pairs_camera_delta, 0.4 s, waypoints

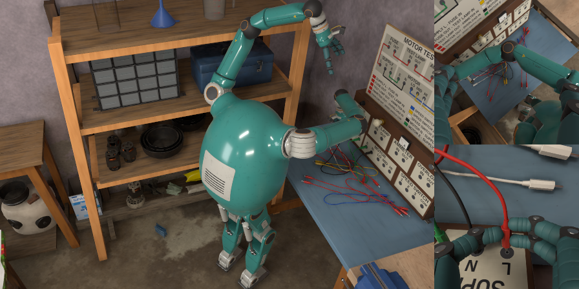R 686 -74 2048, 24 74 63, -34 -54 77, 5, tips 0 -12 130, 12 10 130, -12 11 131. L 474 -332 1500, 51 73 45, -43 67 -60, 126, tips 0 75 145, 12 -74 147, -12 -74 147. Base. Camera 1350, 0 -75 -66

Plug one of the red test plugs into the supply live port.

R: position x=+8 y=-2 z=+3 rotation rx=+0.0 ry=+0.4 rz=+0.0 grip=-5 thumb thumb_x=+0 thumb_y=+12 thumb_z=-8 index index_x=+0 index_y=-9 index_z=-5 middle middle_x=+0 middle_y=-11 middle_z=-6 | L: position x=+0 y=-1 z=+0 | base forward=+0 left=+0 turn_left=+0.0
